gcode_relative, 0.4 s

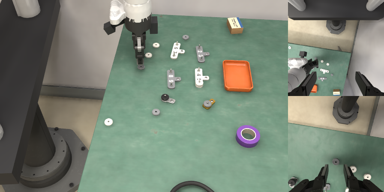R 535 -173 59, 0 0 -100, 0 100 0, 37. L 460 1 323, 0 0 -100, 0 100 0, 85. Camera 543 -953 730, 0 67 -74, 100 -3 -3

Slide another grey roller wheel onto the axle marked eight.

T1 G91 G1 X0.8 Y-0.1 Z-10.9
